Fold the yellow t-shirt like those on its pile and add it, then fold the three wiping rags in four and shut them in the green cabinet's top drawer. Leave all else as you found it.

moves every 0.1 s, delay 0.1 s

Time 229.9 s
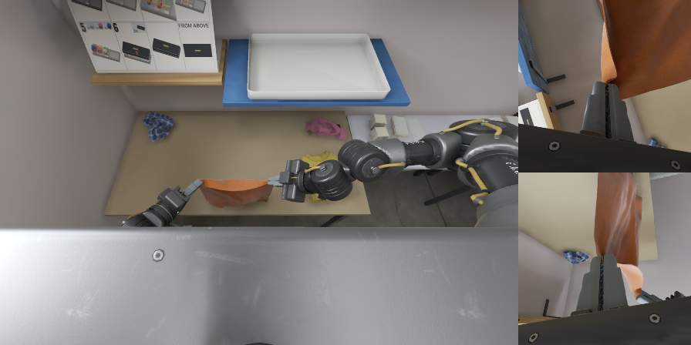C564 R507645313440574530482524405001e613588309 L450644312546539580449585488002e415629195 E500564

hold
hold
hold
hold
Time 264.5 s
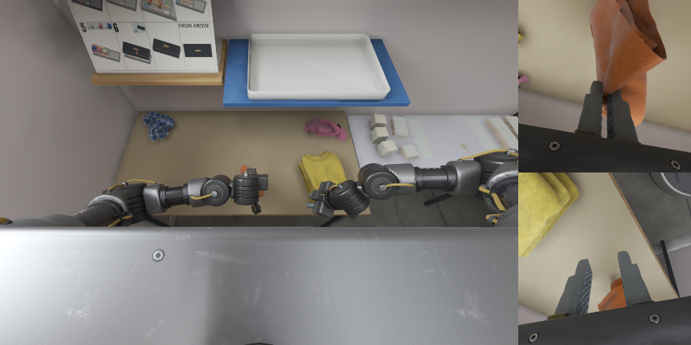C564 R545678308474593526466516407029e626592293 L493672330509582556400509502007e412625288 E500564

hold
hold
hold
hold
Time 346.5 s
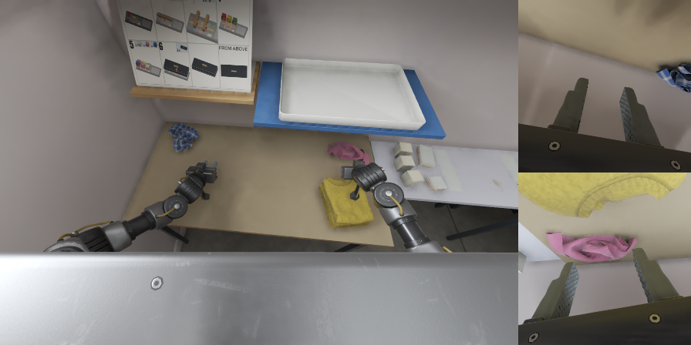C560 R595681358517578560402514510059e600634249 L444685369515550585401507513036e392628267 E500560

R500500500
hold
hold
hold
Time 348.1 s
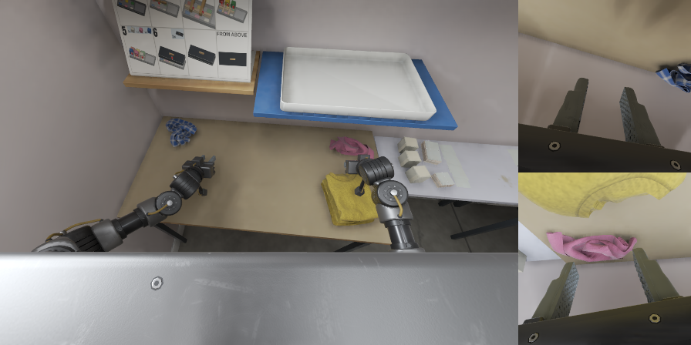C560 R595668358518578560402515510059e592638249 L444672369514550585401507512036e386626267 E500560

Re484528507 Le492519502
Re481528509 Le492518503
Re477528511 Le493518503
Re475528513 Le493518503
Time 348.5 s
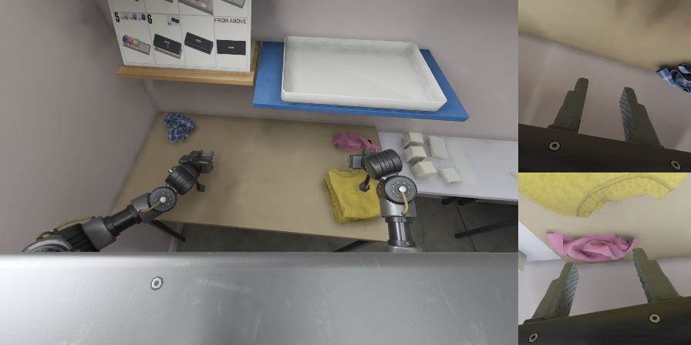C560 R595660358518578560402515510059e587638251 L444664369514550585401507512036e384623268 E500560

Re472527515 Le493518504
Re470526517 Le493517505
Re469524518 Le494517505
Re471522519 Le494517504
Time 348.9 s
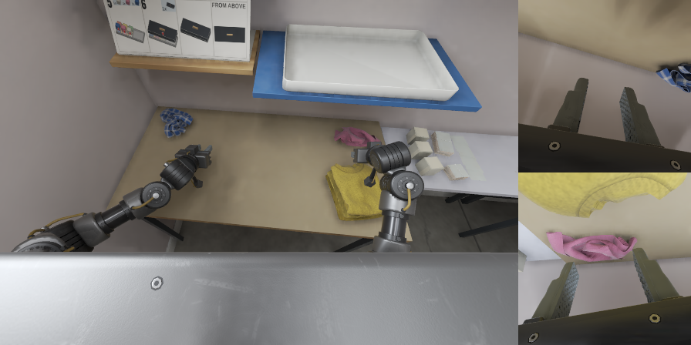C560 R595651358518578560402515510059e577640257 L444655369515550585401507513036e381621269 E500560

Re474521519 Le494517505
R500500500e476520520 L500500500e494517506
Re481517517 Le495515505
Re486513514 Le496512504
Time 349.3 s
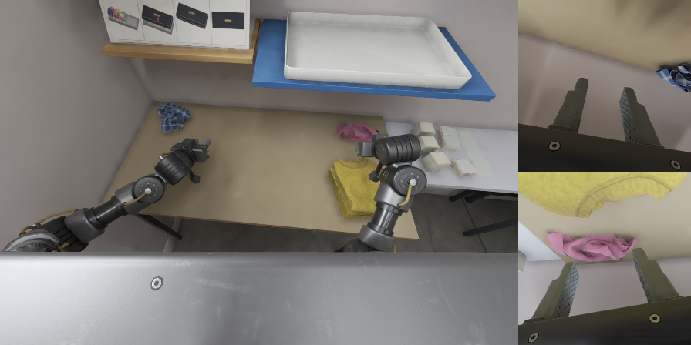C560 R595642358518578560402515510059e566639264 L444646369515550585401507513036e379618271 E500560

Re491509510 L500500500e497509503
Re494507508 Le498507503
hold
R500501500e498504503 L500501500
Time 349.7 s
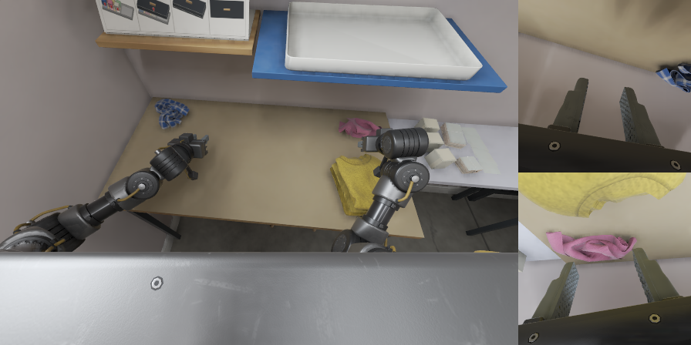C560 R595637358518578560402515510059e561637269 L444640369515550585401507512036e377616272 E500560

R500501500e499502501
hold
hold
hold
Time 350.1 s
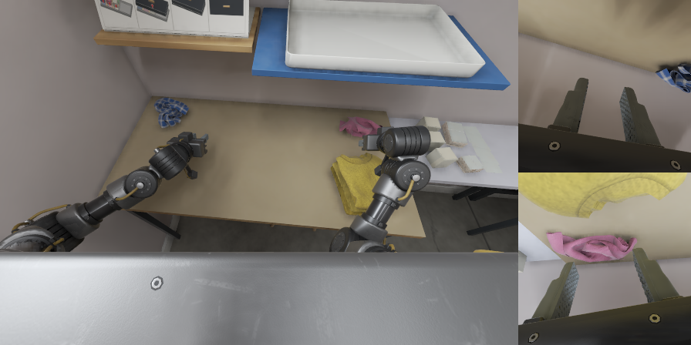C560 R595636358518578560402515510059e560637269 L444639369515550585401507512036e377616272 E500560

R502502501500500500466
R511507509499502501500
R522513517498504503500
R530516523498505504500
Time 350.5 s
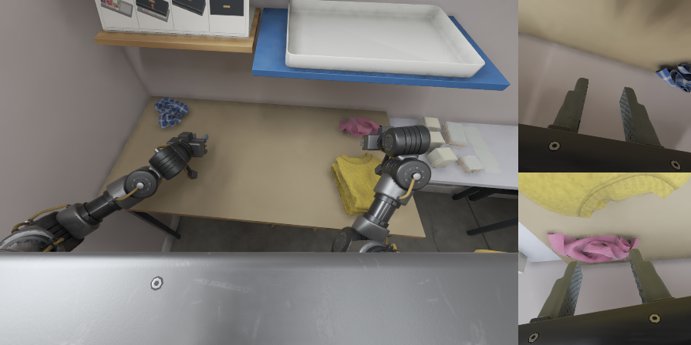C560 R598637360518579559402514511044e562637270 L444639369515550585401507513036e377616272 E500560

R532518524498505504500
R531518524498505503500
R531517523498505503500
R527515519497504503500
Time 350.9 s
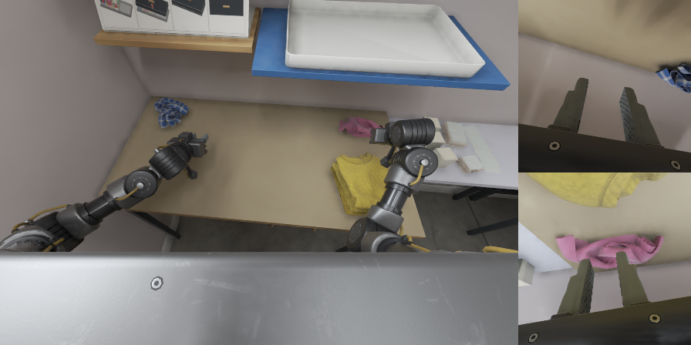C560 R609644369518581556402510517025e572634275 L444640369515550585401507513036e377616272 E500560

R524514515495504504500
R521514513494504503500
R520514512494504503500
R521513512494504503500
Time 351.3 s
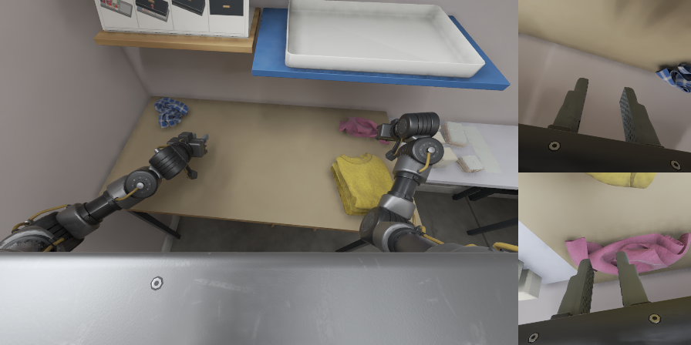C560 R619650376517586548403507523025e583629283 L444640369515550585401507513036e377616272 E500560

R520513512495504503500
R520513513494504503500
R519513512494504503500
R515512510494503503500
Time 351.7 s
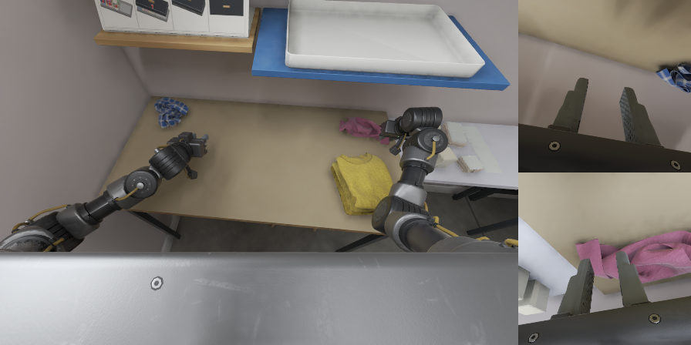C560 R626655380516590541404505527025e590623289 L444640369515550585401507513036e377616272 E500560

R510512507494502503500
R507512505494501502500
R505511505493501502500
R505512505493502502500
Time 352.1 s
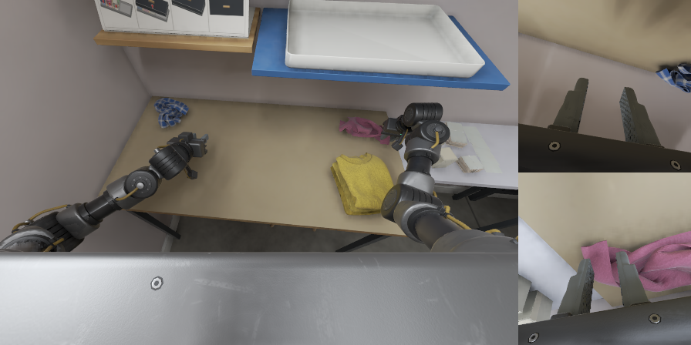C560 R630660383513594533404504529025e594618294 L444640369515550585401507513036e377616272 E500560

R506510505494502502500
R503508503
R502503501
hold
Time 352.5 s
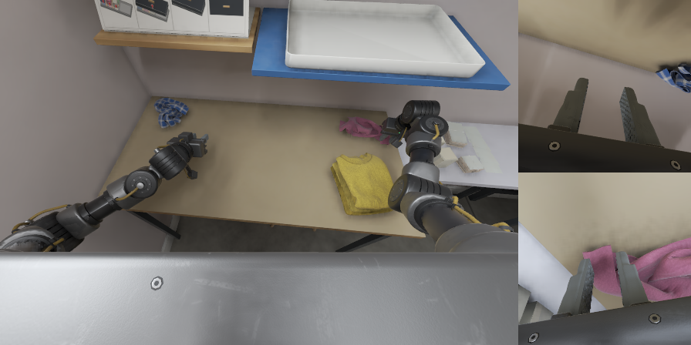C560 R631663384512595527405504530025e596613298 L444640369515550585401507512036e377616272 E500560

hold
hold
R500504501
R501508502
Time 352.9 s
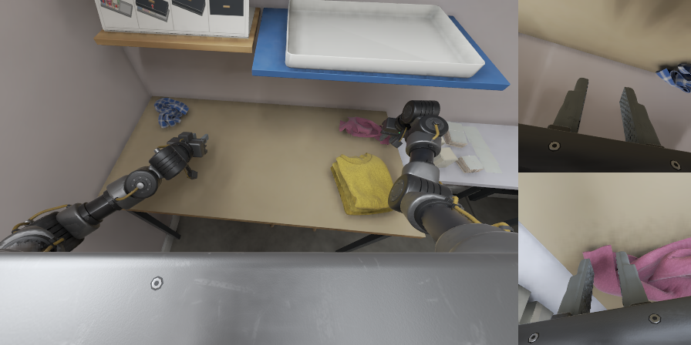C560 R631663384512595527405504530025e596613298 L444640369515550585401507513036e377616272 E500560

R501511503501500500500
R502511503502500499500
R501512503502500499500
R501511503502500499500
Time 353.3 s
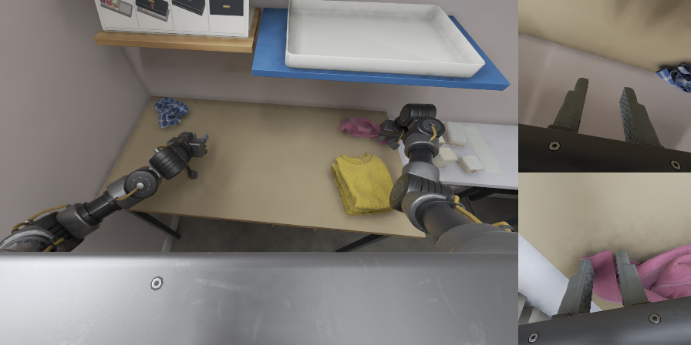C560 R632667385513595529405504530025e597613298 L444640369515550585401507513036e377616272 E500560

R500507502
hold
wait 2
R501503500500500500497
R501503500500500500496
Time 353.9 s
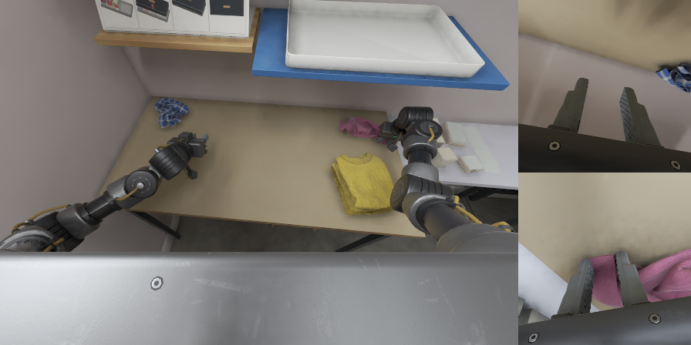C560 R632669386513594530405504530025e597613298 L444640369515550585401507513036e377616272 E500560

hold
R502503500500500500497 L501500501
hold
R502503500500500500497
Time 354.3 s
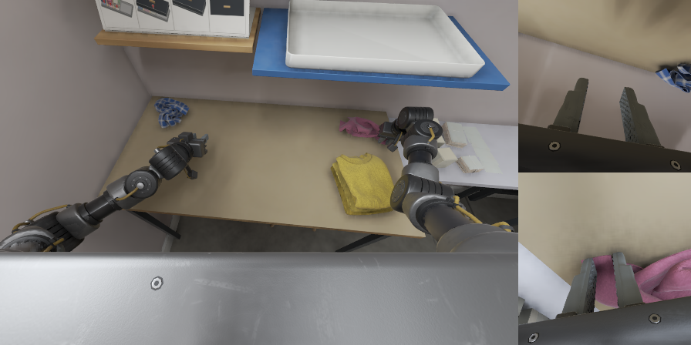C560 R632669386513594530405504530019e597613298 L444640369515550585401507513036e377616273 E500560

hold
R502503500500500500497
R503503500
R503503499500500500497
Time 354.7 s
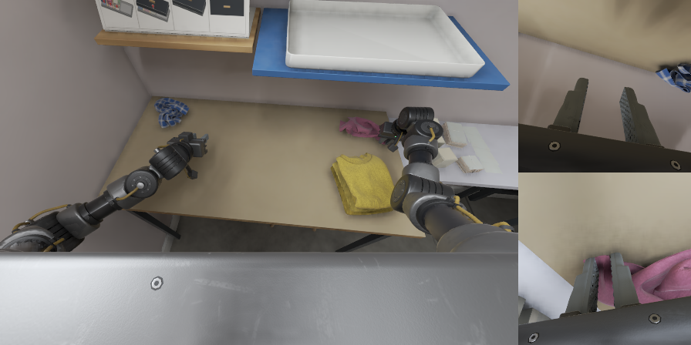C560 R633669386514594531405504530014e598613298 L444640369515550585401507513036e377616273 E500560

hold
R501503499499500501497
R502503500
R501503500500500500497
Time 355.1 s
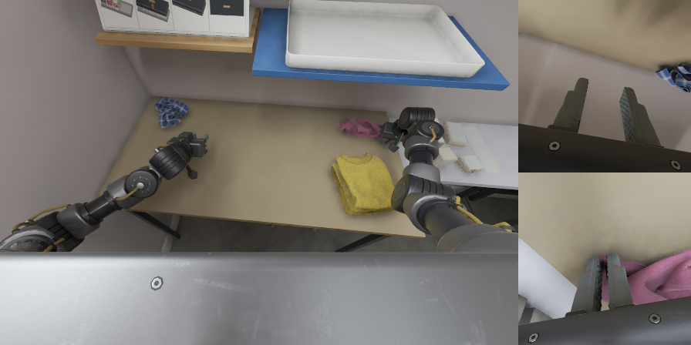C560 R633669386513594531405504530008e598613298 L444639369515550585401507513036e377616273 E500560

R502503499500500500500
hold
hold
R502502499
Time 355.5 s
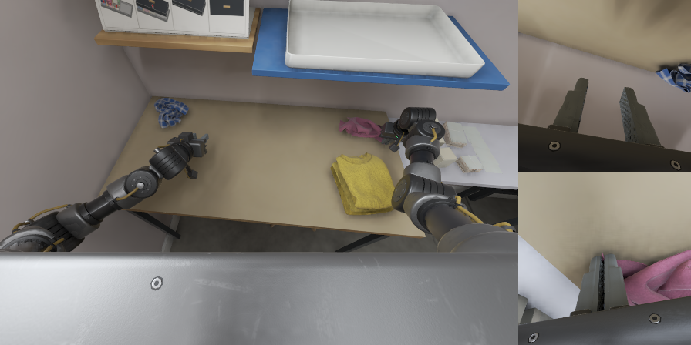C560 R634669386513594531405503530002e598613298 L444639369515550585401507513036e377616272 E500560

hold
hold
hold
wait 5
R500498500501500500500
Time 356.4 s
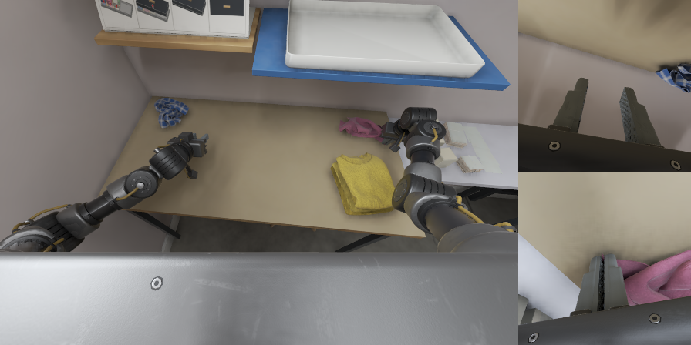C560 R634669386513594530405503530002e598613298 L444639369515550585401507513036e377616272 E500560

R498493500503499499500
R497489500505499499500
R496487500505499499500
R495487499505500500500
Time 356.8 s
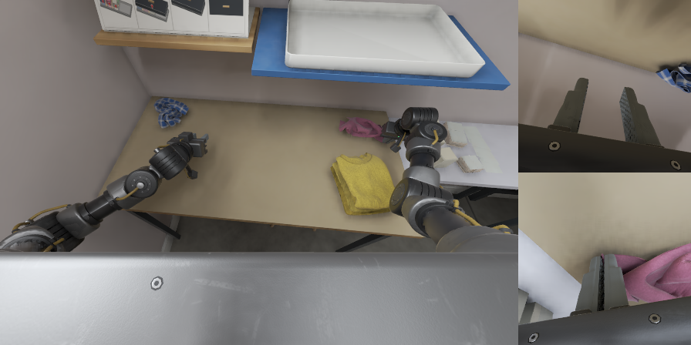C560 R633665385513593535404503529002e596616295 L444639369515550585401507512036e377616272 E500560

R496487500505500499500
R496488500505499499500
R495487500505499499500
R489485500506498499500
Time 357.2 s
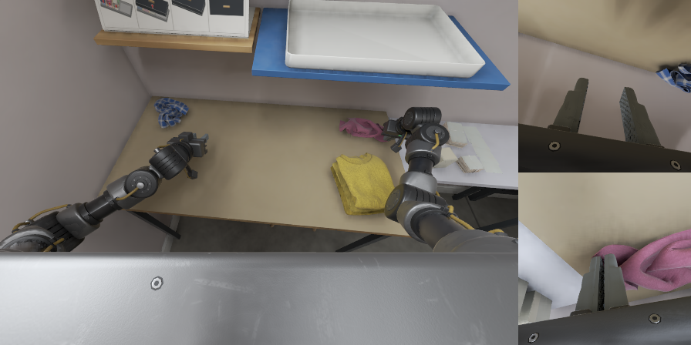C560 R632661385514590540404502529002e595618293 L444640369515550585401507513036e377616272 E500560

R482484500507498498500
R477484500508498498500
R476484500508498498500
R477484500508498498500
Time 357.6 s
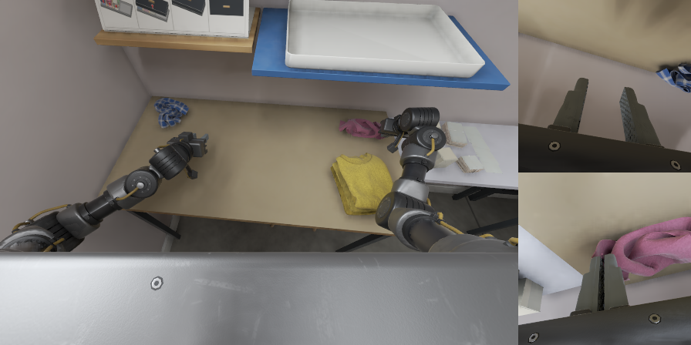C560 R625655385515586549404501527002e590623289 L444640369515550585401507512036e377616272 E500560

R477483501507498498500
R477483501507498498500
R476484500507498498500
R473486500508497498500
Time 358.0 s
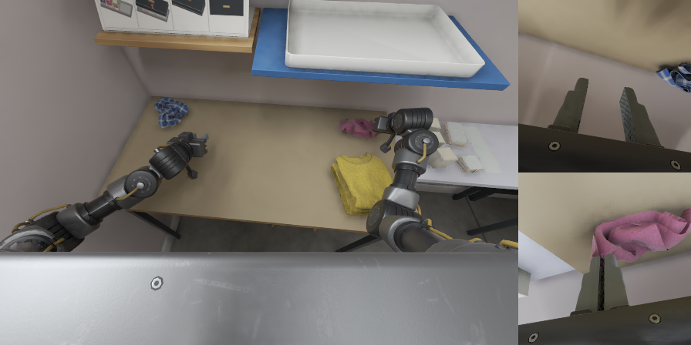C560 R617649385516581557403502524002e585627285 L444640369515550585401507512036e377616272 E500560

R470488500508497500500
R468489501508496501500
R469489500507497501500
R468489500507496501500
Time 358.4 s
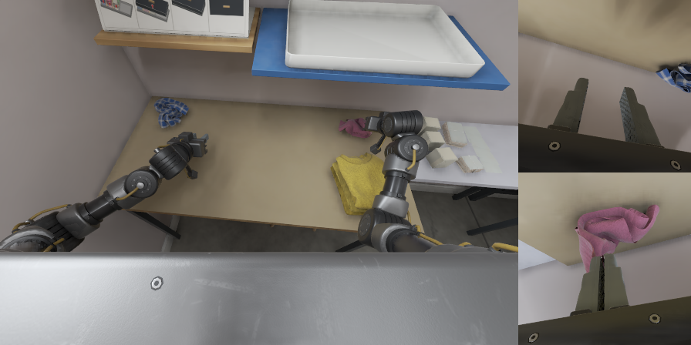C560 R605644385513574565402500521002e579631281 L444640369515550585401507512036e377616272 E500560

R468489500508497501500
R467490500508496502500
R468490500508497501500
R467490500507496501500e492506489
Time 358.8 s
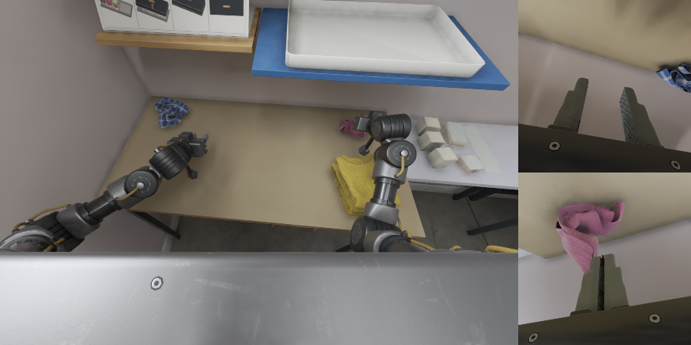C560 R593640385509568573401496516002e574633277 L444640369515550585401507512036e377616272 E500560

R470490500507497501500e496505489
R480493500505497501500e496503494
R491497500
hold
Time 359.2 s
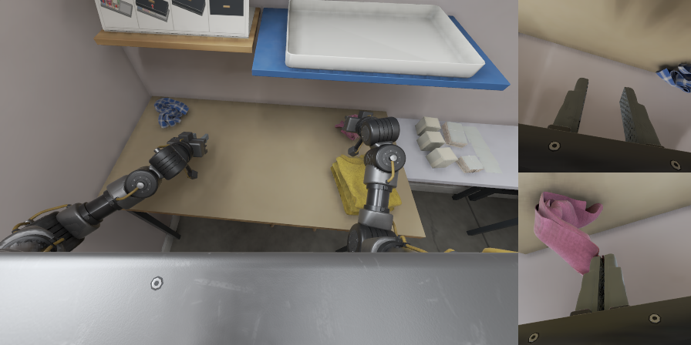C560 R584637385506562578401494512002e572635273 L444639369515550585401507513036e377616272 E500560

hold
hold
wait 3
R485499499500503505500
R471498499500505509500
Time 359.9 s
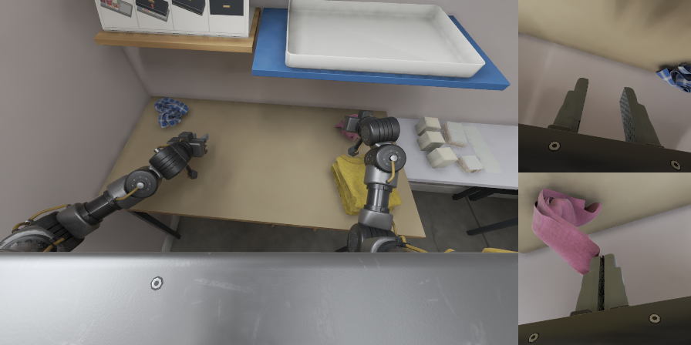C560 R584637385506562578401494512002e571635273 L444639369515550585401507513036e377616272 E500560

R459497498499506512500
R459497498499506511500
R459497498499507512500
R461498498499507512500
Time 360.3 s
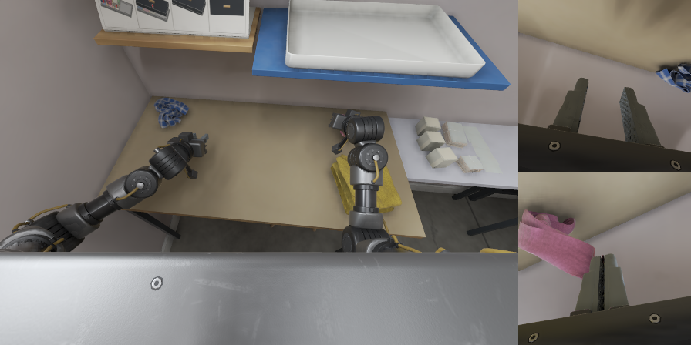C560 R568636385503563577405478521002e568636273 L444639369515550585401507512036e377616272 E500560

R460498498499507512500
R460497498500506512500
R459497498500506511500
R460497496500506512500
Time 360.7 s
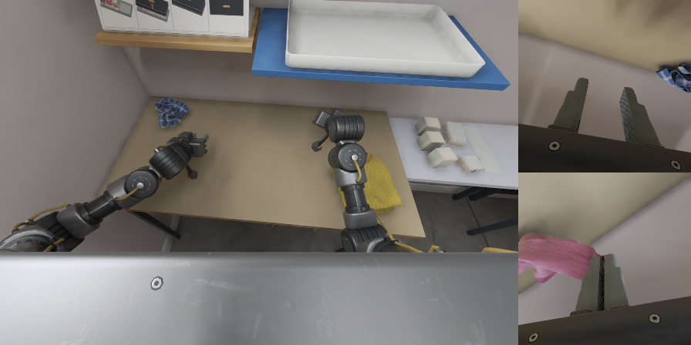C560 R552635384499564577411464529002e567635274 L444639369515550585401507512036e377616272 E500560

R465495486503503511500
R471493475507500510500
R475492466511499509500
R476491465512499509500
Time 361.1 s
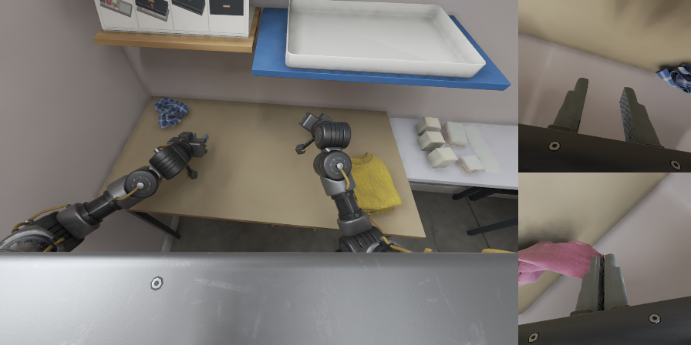C560 R542633378494560580417452529002e567636271 L444640369515550585401507513036e377616272 E500560

R476492465512498509500
R475491466512498509500e497509459
R475492465511498509500e496507459
R476491465511499509500e495506459
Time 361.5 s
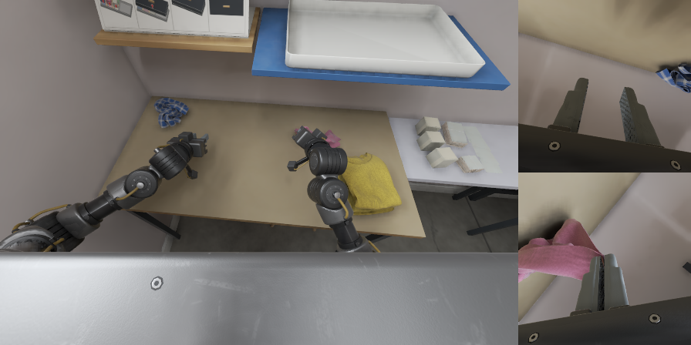C560 R532630363485544589424438518002e566641252 L444640369515550585401507513036e377616272 E500560

R482491465509500511500e496504459
R489490466506501513500e499502461
R494490466504502514500e502500462
R496490465504502514500
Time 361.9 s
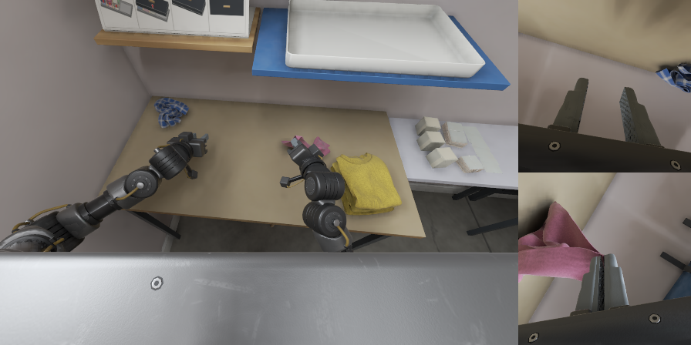C560 R526626350480533592435425513002e565642237 L444639369515550585401507513036e377616272 E500560

R495490465504502514500
R496490465504502515500
R495490466503502515500
R496491468503502514500
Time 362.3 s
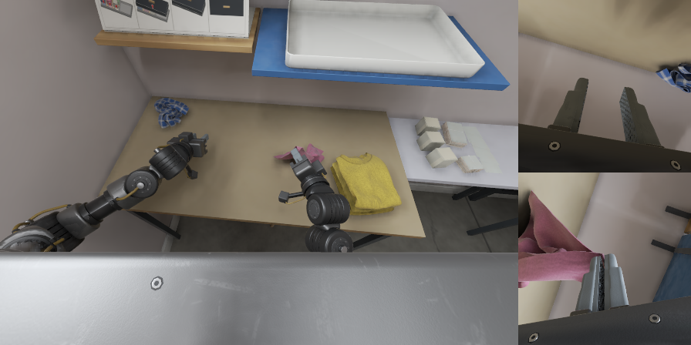C560 R525623339477526594448415511002e566642226 L444640369515550585401507513036e377616272 E500560

R497494478502501509500
hold
hold
hold
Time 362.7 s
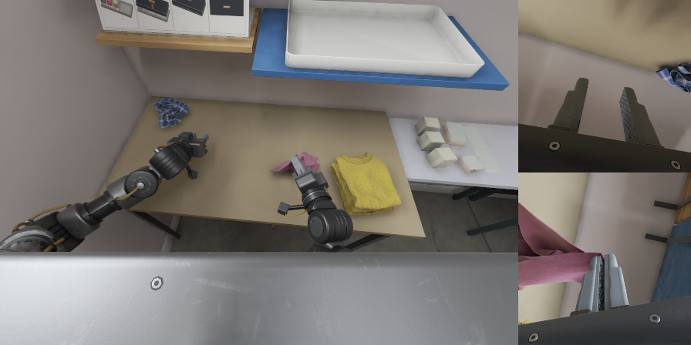C560 R524621331476521595458410509002e567640216 L444640369515550585401507513036e377616273 E500560

hold
hold
hold
R501499500
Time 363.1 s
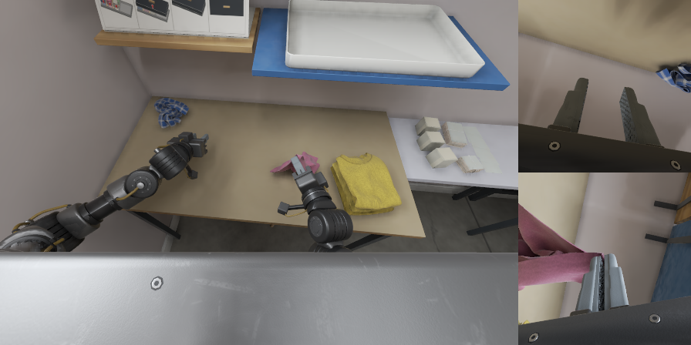C560 R524621331476521595457410509002e567640216 L444640369515550585401507513036e377616272 E500560

R501498500
R500496500e500497500 Le501498499
R500493500e499493500 Le502495498
R500490500e500489500 Le503493497
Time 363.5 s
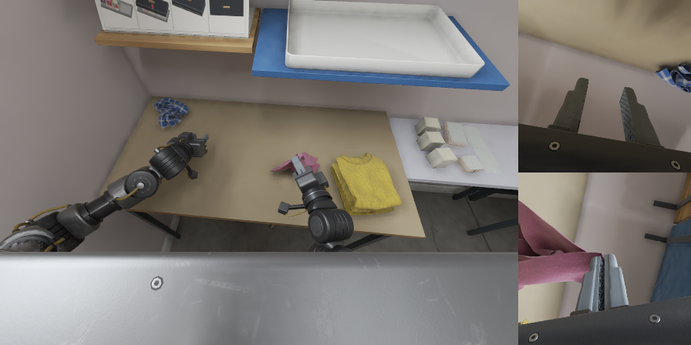C560 R524621331476521595457410509002e567640216 L444640369515550585401507512036e377617272 E500560

R500488500e500487500 L500501500e503492497
R500486500e501485500 Le504490496
R500484500e501483500 Le504488496
R500481500e501481500 L500501499e505487496
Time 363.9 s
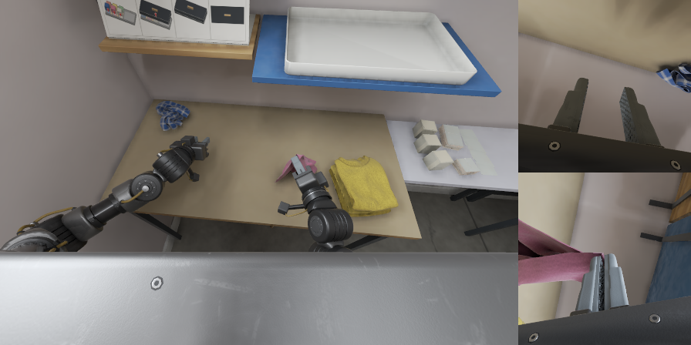C560 R524621331476521595457410509002e567640216 L444646369515550585401508512036e379618271 E500560

R500480500e500479500 L500501499e505486496
R500478500e500478500 Le506484496
R500476500e500476500 Le507483496
R500475500e500475500 Le508483496
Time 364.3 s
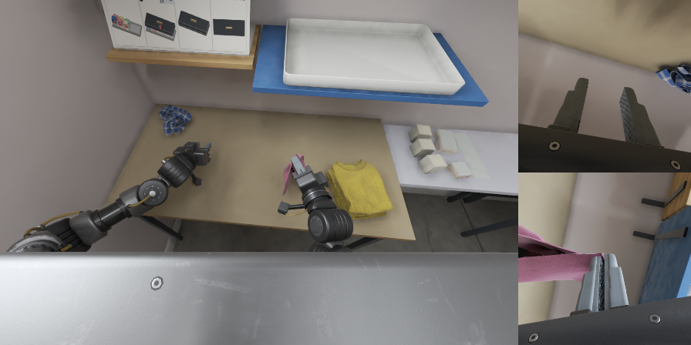C560 R524621331476521595457410509002e567640217 L444654369515550585401507513036e381620269 E500560

R500475500e500475500 Le508483496
R500475500e500476500 Le508482497
R500474499e499476500 Le508482497
R500474500e499476500 Le508482498
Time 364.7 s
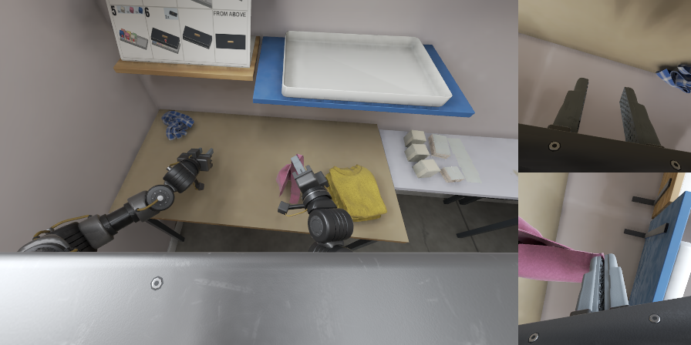C560 R524620331476521595457410509002e567640217 L444664369515550585401507513036e384623268 E500560

R500475500e499476500 Le509482498
R500476500e500476500 Le509482498
R500477500e501476499 Le510482498
R501478500e503475499 L500499500e510482499
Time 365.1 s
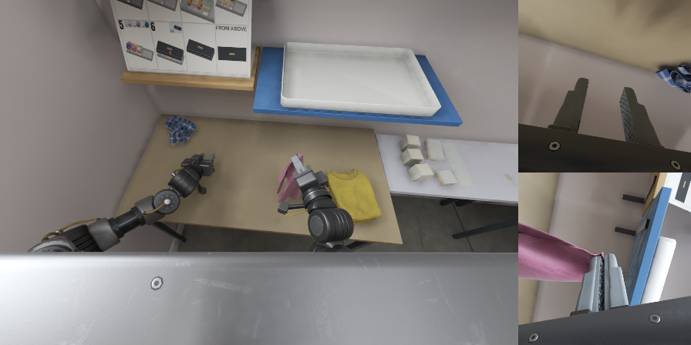C560 R524620331476521595457410509002e566641217 L444672369515550585401507513036e386626267 E500560

R501480500e503477499 Le509483499
R500482500e502480500 Le508485500
R500483500e501483500 Le507487500
R500486500e500486500 Le506489500
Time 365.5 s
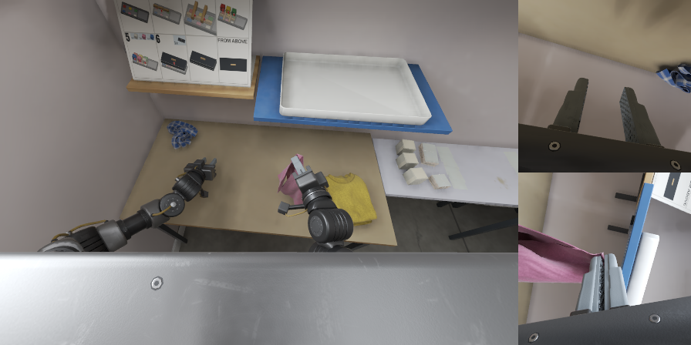C560 R524621331476521595457410509002e567641216 L444680369515550585401507513036e389628267 E500560

R500488500e500489500 Le505492500
R500491499e500492500
R500493500e500495500
Re500497500 L500499500
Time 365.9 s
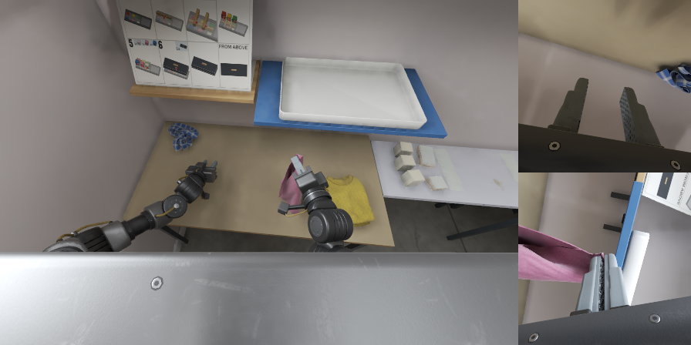C560 R524621331476521595457410509002e567640216 L444684369515550585401507513036e392628267 E500560

R500499500
hold
hold
hold
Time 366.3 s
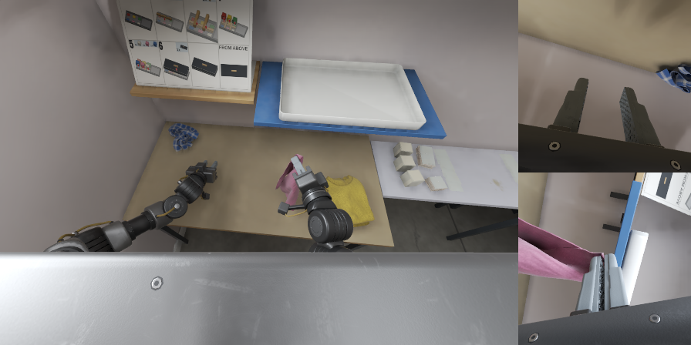C560 R524621331476521595457410509002e567640216 L444684369515550585401507513036e392628267 E500560

hold
hold
hold
hold
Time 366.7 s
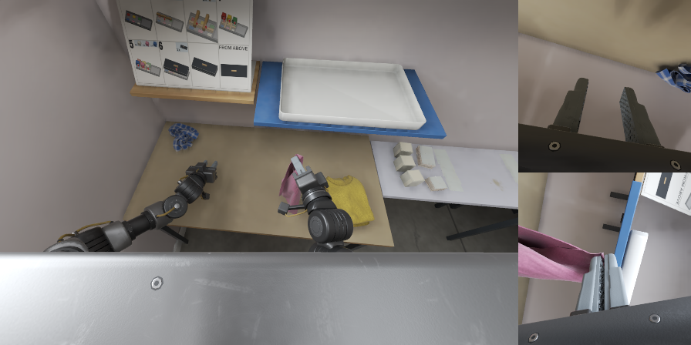C560 R524621331476521595457410509002e567640216 L444684369515550585401507513036e392628267 E500560

hold
hold
hold
hold
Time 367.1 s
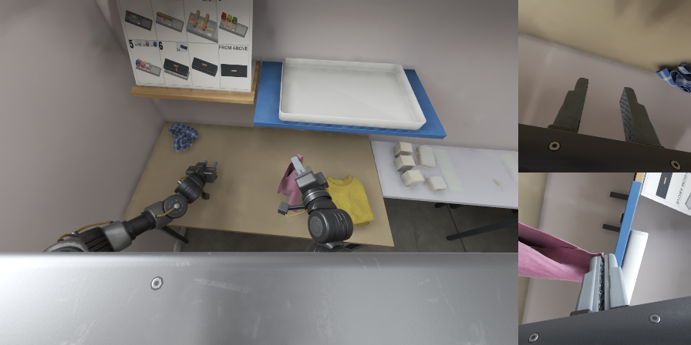C560 R524621331476521595457410509002e567640216 L444684369515550585401507513036e392628267 E500560

hold
hold
hold
hold
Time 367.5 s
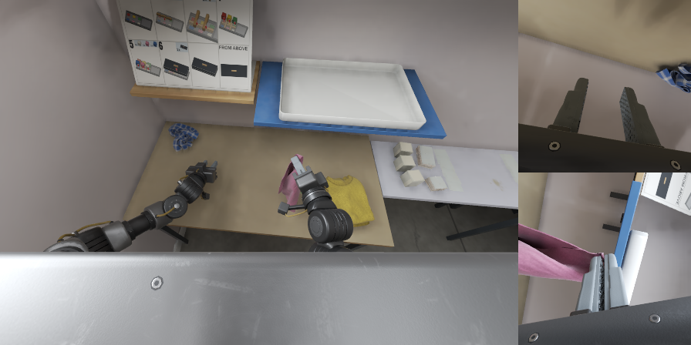C560 R524621331476521595457410509002e567640216 L444684369515550585401507513036e392628267 E500560

hold
hold
hold
L506498494500507500524
